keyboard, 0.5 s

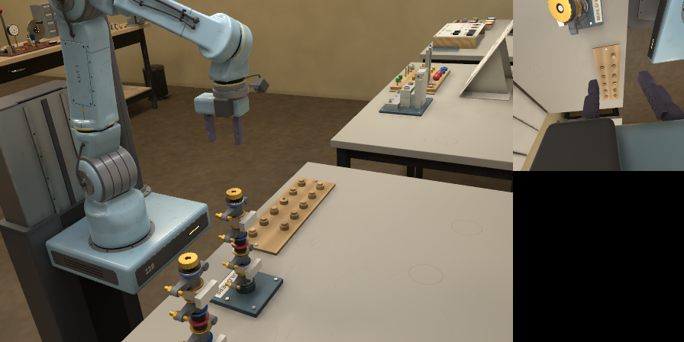R -71 348 892, 0 100 0, -89 0 45, 52. Base. Camera 666, -4 43 90, 100 9 0

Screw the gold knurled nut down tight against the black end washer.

> a2 r2 w28 z20
